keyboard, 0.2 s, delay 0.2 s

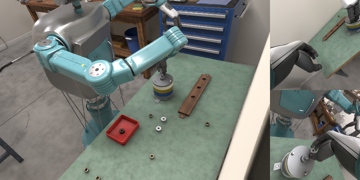R 54 499 691, 0 100 1, -25 -1 97, 17, tips 15 29 125, 24 62 126, 6 61 126. L 132 436 955, 0 100 0, -80 0 61, 30, tips 15 -24 125, 23 -70 126, 6 -69 125. Base. Camera 606, -9 65 75, 99 14 0

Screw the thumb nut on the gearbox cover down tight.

R> a1 e11 x17 thumb 0 4 -2 index -1 -3 -1 middle 0 -2 -1
